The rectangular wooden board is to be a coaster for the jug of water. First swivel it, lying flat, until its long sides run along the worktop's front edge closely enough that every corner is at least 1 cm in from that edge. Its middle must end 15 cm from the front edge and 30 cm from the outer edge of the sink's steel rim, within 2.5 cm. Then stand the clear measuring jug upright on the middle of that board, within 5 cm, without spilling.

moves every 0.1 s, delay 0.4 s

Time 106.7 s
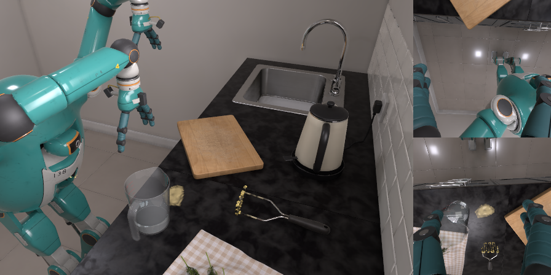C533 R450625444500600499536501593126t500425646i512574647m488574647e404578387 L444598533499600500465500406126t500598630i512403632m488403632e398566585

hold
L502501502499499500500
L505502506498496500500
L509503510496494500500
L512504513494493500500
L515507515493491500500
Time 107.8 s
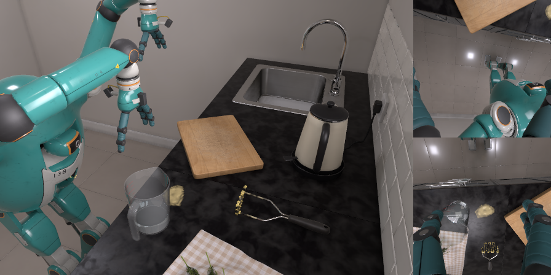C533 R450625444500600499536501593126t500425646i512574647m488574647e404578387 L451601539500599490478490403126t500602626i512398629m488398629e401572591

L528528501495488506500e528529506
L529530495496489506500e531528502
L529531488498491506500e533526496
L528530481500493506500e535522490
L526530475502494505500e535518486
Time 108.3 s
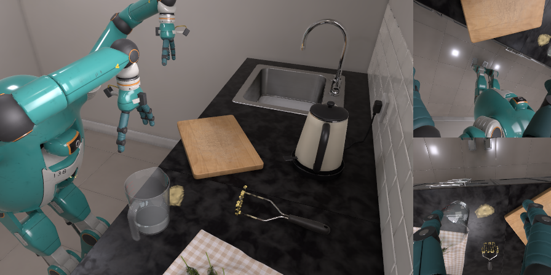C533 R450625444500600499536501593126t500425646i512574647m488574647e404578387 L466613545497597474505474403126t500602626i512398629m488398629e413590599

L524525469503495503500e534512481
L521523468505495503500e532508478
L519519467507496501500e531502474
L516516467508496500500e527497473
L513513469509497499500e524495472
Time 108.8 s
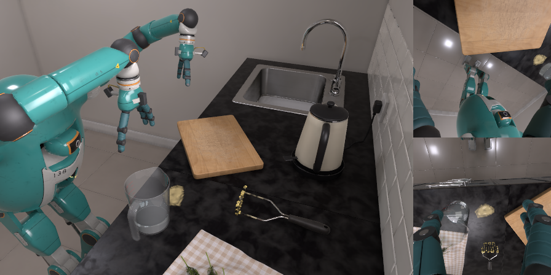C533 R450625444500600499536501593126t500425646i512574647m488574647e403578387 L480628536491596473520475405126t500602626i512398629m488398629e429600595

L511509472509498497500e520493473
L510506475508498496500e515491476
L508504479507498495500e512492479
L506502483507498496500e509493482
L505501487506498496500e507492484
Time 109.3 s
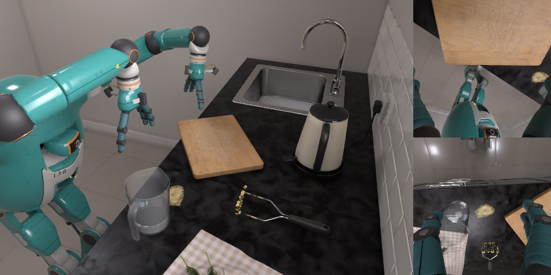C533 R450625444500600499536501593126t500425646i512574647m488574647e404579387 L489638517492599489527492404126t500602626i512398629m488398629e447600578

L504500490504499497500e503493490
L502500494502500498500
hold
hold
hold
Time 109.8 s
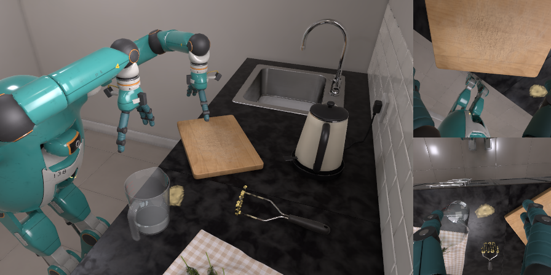C533 R450625444500600499536501593126t500425646i512574647m488574647e404578387 L493639509499600500530500405126t500602626i512398629m488398629e452596569

R496500494 L492509501
R491500486 L483520501
R485500476 L474529502
R481500469 L468536503
R477500463e473501467 L465539503
R475500460e468501466 L467539503
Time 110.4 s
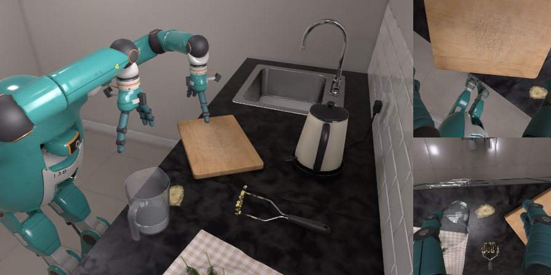C533 R449625443500600499536501593126t500425646i512574647m488574647e403578386 L492641508500600501530501404126t500602626i512398629m488398629e452596569

R474500459e467503468 L473536502
R474500458 L482533501
R475500458 L491530500
R475501459 L498528501
R475500460 L504522502
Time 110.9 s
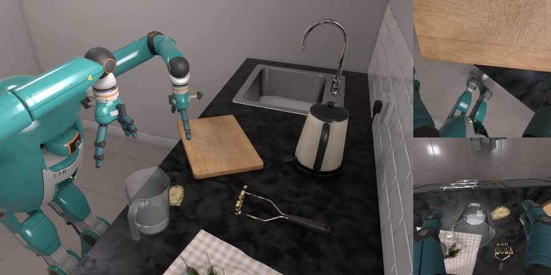C533 R438625426500600500536500593126t500425646i512574647m488574647e390579370 L475660509500600501530501404126t500602626i512398629m488398629e447600578

R474500459 L508516504500501500500
R474500459e458508483 L512509507500503500500
R474500459e458507487 L515503511500506500500
R475499459499500500500 L518500515500509499500
R476500460 L519501517500510499500
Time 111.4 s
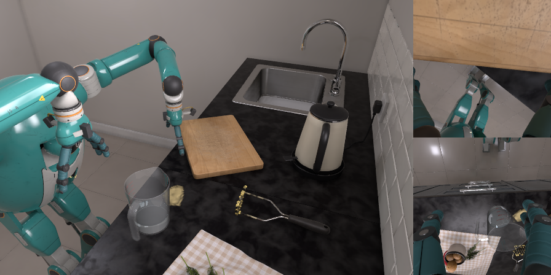C533 R422625401500600500536500593126t500425646i512574647m488574647e366586352 L471677510499600501529501404126t500602626i512398629m488398629e448606579

R478500463 L520500517500510500500
R480500466 L520500516500511500500
R485500474 L521500515500511500500e498497501
R490500483 L521500514500511500500
R496500492 L522499513500511500500
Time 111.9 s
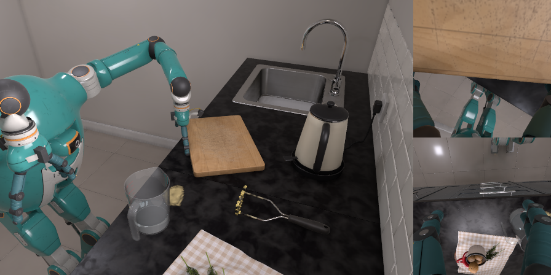C533 R409625380500600500536500593126t500425646i512574647m488574647e347590347 L478679516500600501520501402126t500602626i512398628m488398629e446606582

L522499512500511500500
R501500500 L522500511500511500500
L522500510500511500500
L523499510500511500500
L524499509500511499500
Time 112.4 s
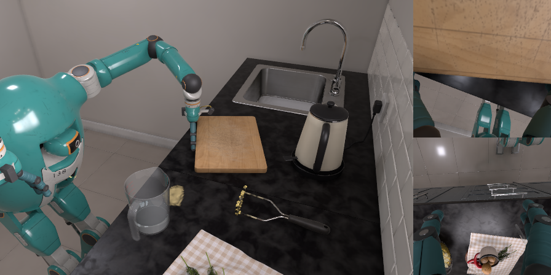C533 R402625368500600499535501593126t500425646i512574647m488574647e336593346 L489679524500600502501502400126t500602625i512398628m488398629e446606583

L524499508500512499500
L522499507500512500500
L519499505500510500500
L515499502500507500500
L509499500500505500500
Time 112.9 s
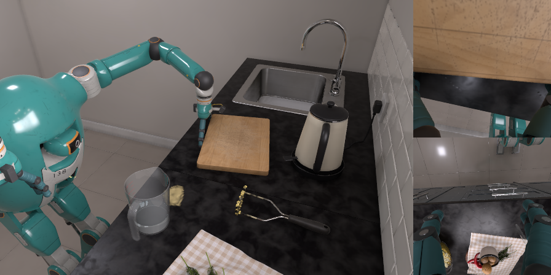C533 R402625368500600499536501593126t500425646i512574647m488574647e336593346 L499679529500600501486501401126t500602625i512398629m488398629e447607581

hold
hold
hold
L500494499
L498488498500501499500
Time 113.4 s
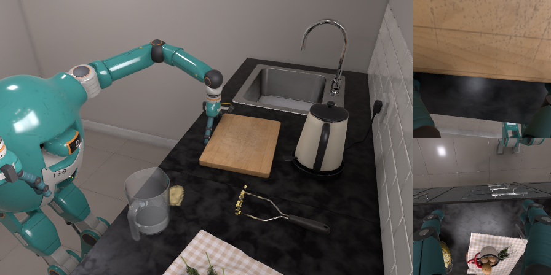C533 R402625368500600499536501593126t500425646i512574647m488574647e336593346 L507679532500600501474501403126t500602625i512398628m488398629e450609578

L497478497500500499500
L499472495499500498500
L510472488499500495500
L523477480498501492500
L533484473497502489500e512497481
L538489470497502487500e513498479
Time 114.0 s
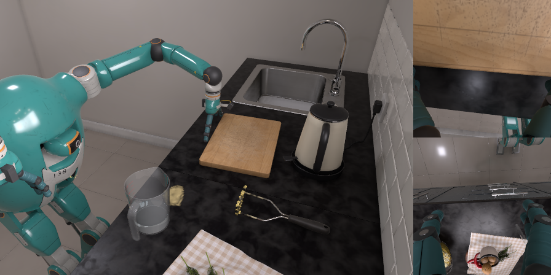C533 R402625368500600499536501593126t500425646i512574647m488574647e336593346 L506672532502600501474501403126t500602625i512398629m488398629e448606579

L539491469497502486500e514501477
L539493468496502485500e514505477
L541494468496502485500e513505476
L542497469496502485500e512505475
L542501470496502485500
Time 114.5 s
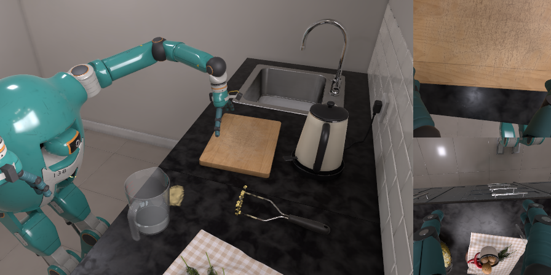C533 R402625368500600499536501593126t500425646i512574647m488574647e336593346 L520662520518598496472501404126t500602625i512398629m488398629e453605572

L542503470496502485500
L542503470496502485500
L542503470497502485500
L542503470497502485500
L539503472496502486500
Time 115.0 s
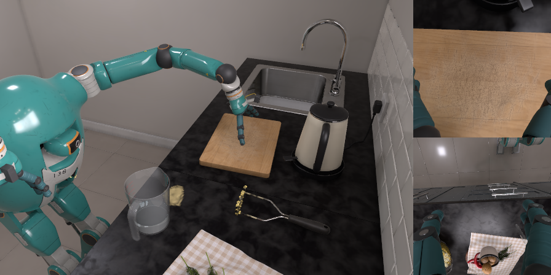C533 R402625368500600499536501593126t500425646i512574647m488574647e336594346 L545660501545588488469503405126t500602625i512398629m488398629e462609554

L531503479497501489500
L522502485498500492500
L512501492499500495500
hold
hold
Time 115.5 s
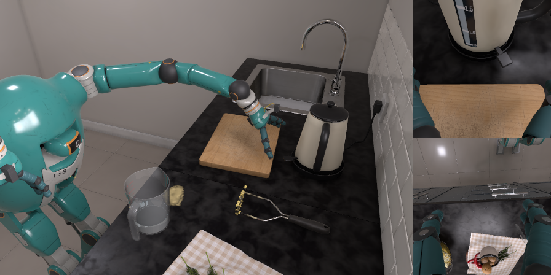C533 R402625368500600499536501593126t500425646i512574647m488574647e336594346 L566661486563575481466504406126t500602625i512398629m488398629e466616537

hold
L500500509501497501500
L500500519502493502500
L499499529503489502500
L499499536505485503500
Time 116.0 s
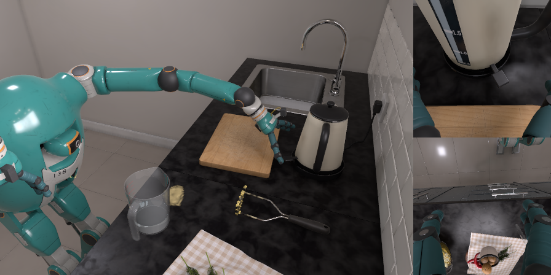C533 R402625368500600499536501593126t500425646i512574647m488574647e336594346 L572661482569570479466505406126t500602625i512398629m488398629e466619530

L499499539505484504500
L499500537505485504500
L500505531505488503500
L500511521503491502500
L500519511502495501500
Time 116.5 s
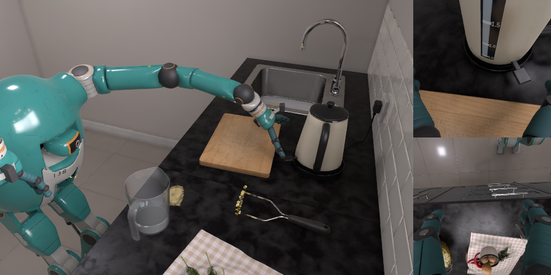C533 R402625368500600499536501593126t500425646i512574647m488574647e336594346 L572661494569573494481509402126t500602625i512398629m488398629e466617533

L499523503
L497523501
L495518502
L489511505
L484505505
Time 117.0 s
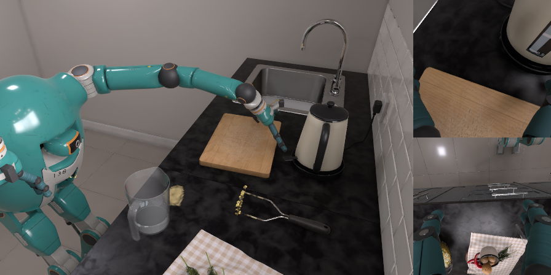C533 R402625368500600499536501593126t500425646i512574647m488574647e336594346 L572666509564575512500516401126t500602625i512398629m488398629e466618533

L482502507
L479505509
L479505511501501501500
L479505513
L480505513
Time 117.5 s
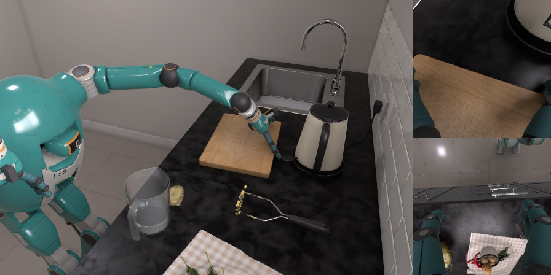C533 R402625368500600499536501593126t500425646i512574647m488574647e336593346 L566673511565575512502515401126t500602625i512398629m488398629e465618544

L480505513e492491522
L480505513t500499501
L481504513
L484505512
L486505510t500498501
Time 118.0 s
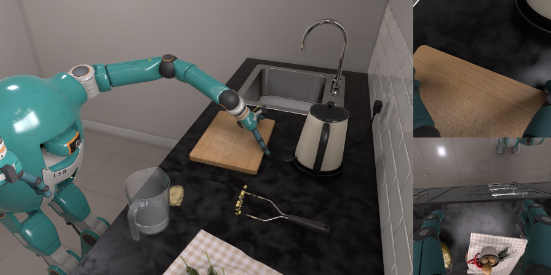C533 R402625368500600499536501593126t500425646i512574647m488574647e336594346 L557674515564576512503513401126t500603625i512398629m488398629e462615555

L489504508
L492504507
hold
hold
hold
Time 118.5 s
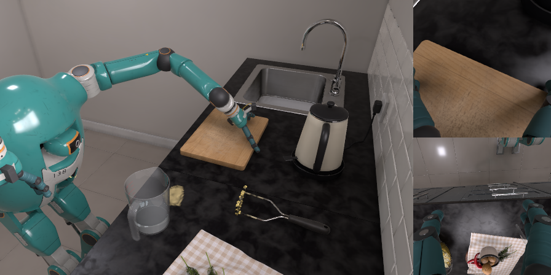C533 R402625368500600499536501593126t500425646i512574647m488574647e336593346 L548674520564576512503513401126t500603625i512398629m488398629e459612564

L500500503
L502494502
L503482499
L503471494501501500500
L495469485498497502500t500501500
L484473476496493504500
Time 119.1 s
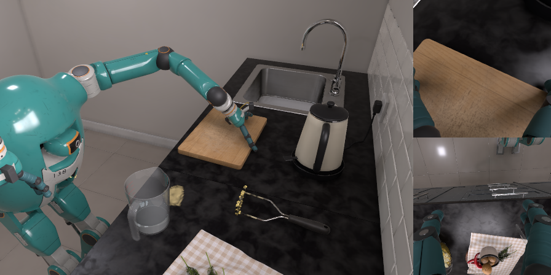C533 R402625368500600499536501593126t500425646i512574647m488574647e336593346 L547674521564576512503513401126t500602626i512398629m488398629e458611565

L475479467495489505500
L470484462494487506500
L468486460493486507500e506489475
L468486460493486507500e505487473
L468487460493487507500e505492473
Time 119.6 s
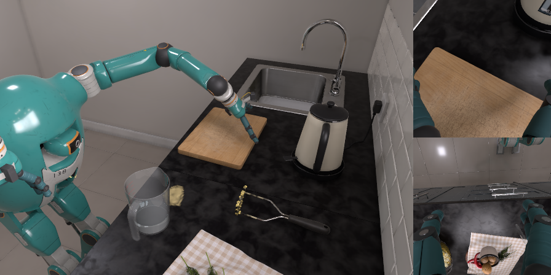C533 R402625368500600499536501593126t500425646i512574647m488574647e336593346 L544660515561578513507512401126t500602626i512398629m488398629e458607562

L467486460492487507500e505494472
L468487461492486507500e503492472
L468487461493486507500
L467487460493486507500
L468487461493486507500
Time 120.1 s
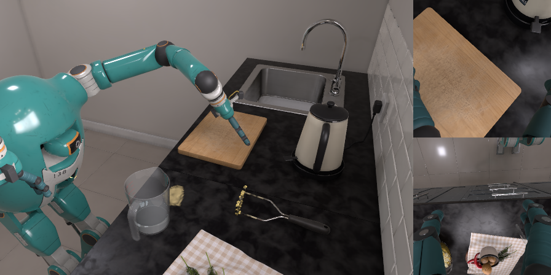C533 R402625368500600499536501593126t500425646i512574647m488574647e336594346 L527652493547587517531501405126t500602626i512398629m488398629e462601548

L468488461493487507500
L467490461493487507500
L467492460492487507500
L467493460492487507500
L467494460493486507500
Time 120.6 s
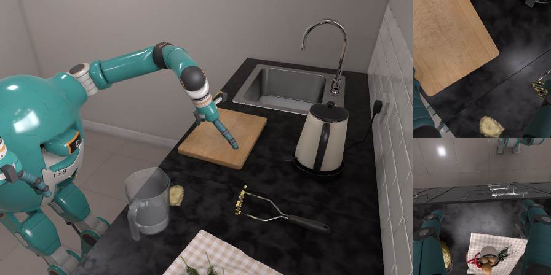C533 R402625368500600499536501593126t500425646i512574647m488574647e336593346 L508645471531594514556494417126t500602626i512398629m488398629e462597532

L467494460493486507500
L467494460492487506500
L467494460492487506500
L467494461492486507500
L466494461492486507500
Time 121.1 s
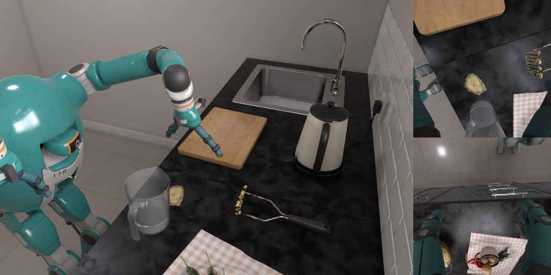C533 R402625368500600499536501593126t500425646i512574647m488574647e336593346 L487640447514599506578493438126t500602626i512398629m488398629e460596512

L467494461493487507500
L469494463493488506500
L476496471494490505500
L484497480496493503500
L492498490
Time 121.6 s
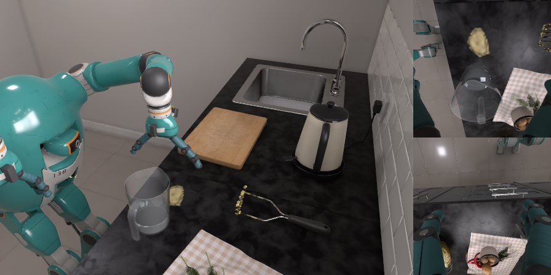C533 R402625368500600499536501593126t500425646i512574647m488574647e336593346 L468637425502600494592496461126t500602626i512398629m488398629e455595498

hold
hold
hold
hold
L502504497499498500500t500496503i500505503m500505503
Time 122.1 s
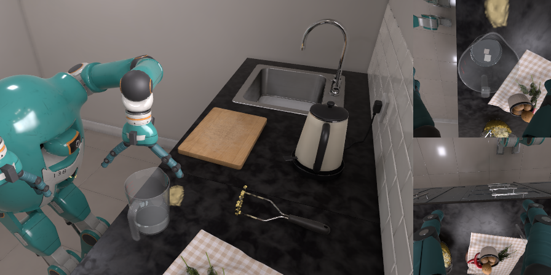C533 R402625368500600499536501593126t500425646i512574647m488574647e336593346 L459635413497599487597500474126t500602626i512398629m488398629e451595492

L504508494499497500500t500488510i500513508m500513508
L504513493500497500500t500488510i500513509m500513509
L504515493500497500500t500488510i500512508m500512508
L502517496500498500500t500494504i500505503m500505503
L501516499t500497502i500504502m500504502
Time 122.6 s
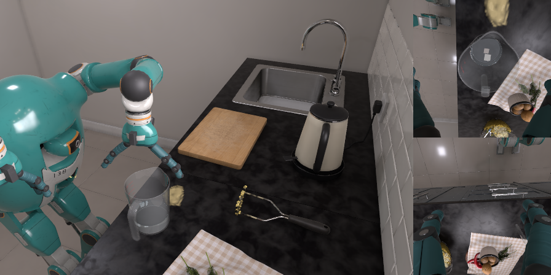C533 R402625368500600499536501593126t500425646i512574647m488574647e336593346 L459635412497599486597500475126t500601626i512399629m488399629e451595492

L501513500t500499501
L500508500t500499501
L500504500
hold
hold
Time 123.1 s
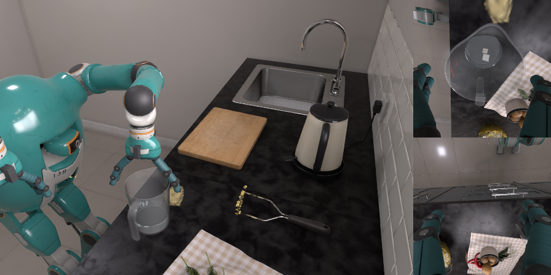C533 R402625368500600499536501593126t500425646i512574647m488574647e336593346 L461644410497599486598500479126t500587638i512414639m488414639e452600490

hold
Lt500494504i500504503m500504503
hold
Li500504503m500504503
Lt500495503i500505503m500505503
Lt500496502i500505503m500505503
Lt500496502i500505503m500505503
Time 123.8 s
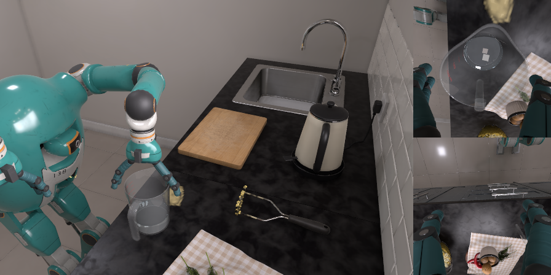C533 R402625368500600499536501593126t500425646i512574647m488574647e336593346 L461646409497599486598500479126t500585640i512415640m488415640e452601490

Li500505503m500504503
Lt500498501i500505502m500505502
Lt500503498i500505501m500506501
Lt500503498i500505500m500506500
Li500505500m500505500
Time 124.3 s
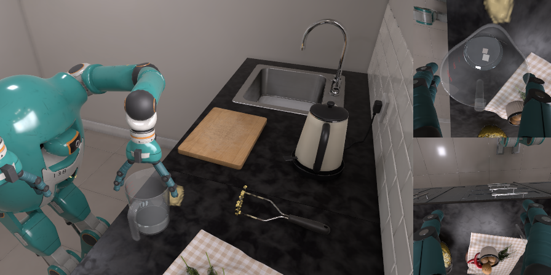C533 R402625368500600499536501593126t500425646i512574647m488574647e336593346 L461646410497599486598500479126t500578644i512422645m488422645e452601490

Li500505500m500505500
Li500505500m500505500
Li500505500m500505500
Li500505500m500505500
Li500505500m500505500
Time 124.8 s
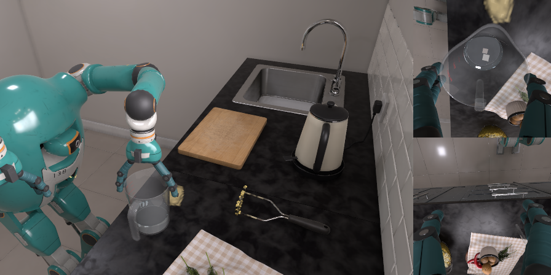C533 R402625368500600499536501593126t500425646i512574647m488574647e336593346 L461646410497599486598500479126t500580643i512432647m488433647e452601490

Li500505500m500505500
Li500501500m500505500
Li500499500m500505500
Lt500487505i500506501m500505501
Lt500471508i500518502m500516502
Lt500458507i500529500m500528500
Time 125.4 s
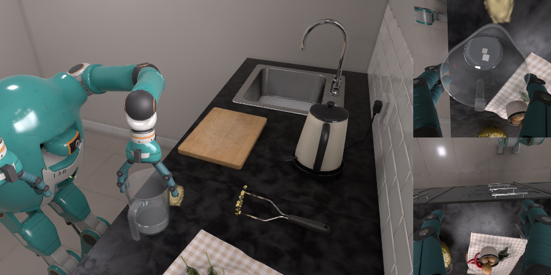C533 R402625368500600499536501593126t500425646i512574647m488574647e336593346 L461646409497599486598500479122t500580643i512440647m488441647e452601490

Lt500458505i500534499m500535499
L499501500i500536500m500536499
Lt500464505m500537499
hold
hold
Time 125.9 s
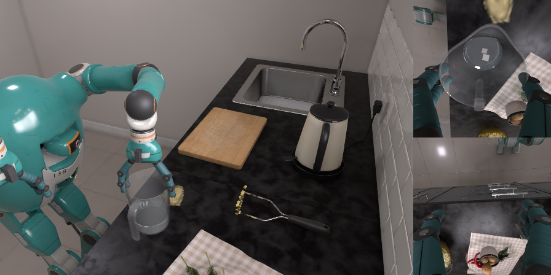C533 R402625368500600499536501593126t500425646i512574647m488574647e336593346 L461646409497599486598500480112t500570646i512440647m488441647e452601490

L499499500
L499496500
L500491501
L501484502
L501480503
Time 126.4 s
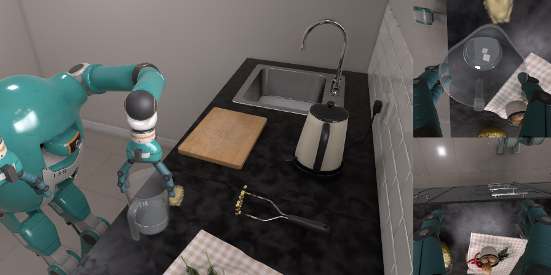C533 R402625368500600499536501593126t500425646i512574647m488574647e336593346 L461645410497599486598500479112t500569646i512439647m488441647e452601490

L501477504
L501481503
L501487502
L501494501
L501497501t500465504i500537499
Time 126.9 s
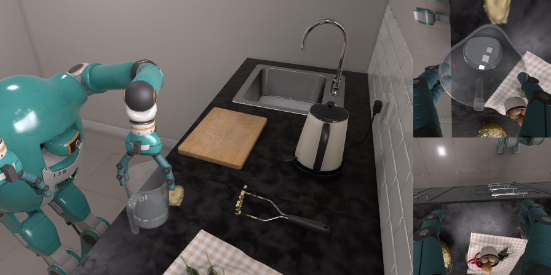C533 R402625368500600499536501593126t500425646i512574647m488574647e336593346 L461639410497599486598500479112t500569646i512439647m488441647e452598491

hold
hold
L503498506
L507498514
L512498524
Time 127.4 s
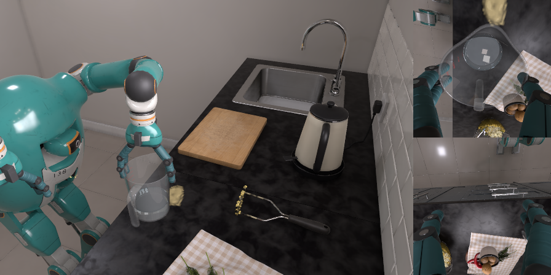C533 R402625368500600499536501593126t500425646i512574647m488574647e336593346 L462634411497599486598500479112t500569646i512439647m488441647e451595491

L516497531
L519496537
L520496541
L521497542
L521498542e509500537
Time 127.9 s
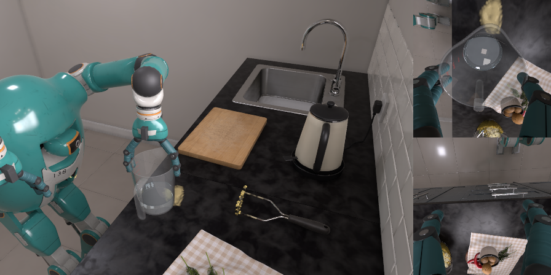C533 R402625368500600499536501593126t500425646i512574647m488574647e336593346 L466634419498599486598500479111t500568646i512439647m488441647e454595497

L521498542e506499537
L522498542t500467505i500538499m500538499
L521498542
L521501542
L522498542
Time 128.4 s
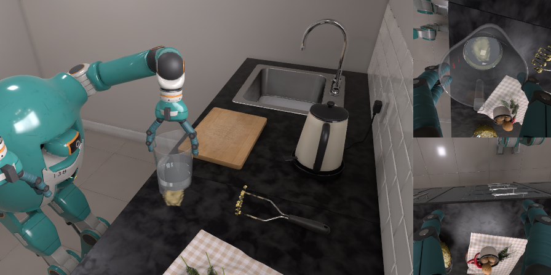C533 R402625368500600499536501593126t500425646i512574647m488574647e336594346 L478633444497599486598500479111t500568646i512439647m488441647e462596522

L522498542
L521499542
L521499541
L521498542
L521499542
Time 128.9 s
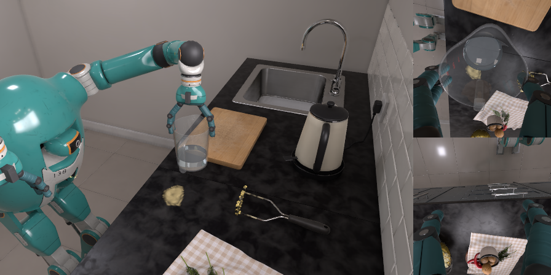C533 R402625368500600499536501593126t500425646i512574647m488574647e336593346 L489633465497599486598500479112t500569646i512439647m488441647e462597537

L521499542t500468505i500539499
L521499541
L521499540
L520500539
L518502536
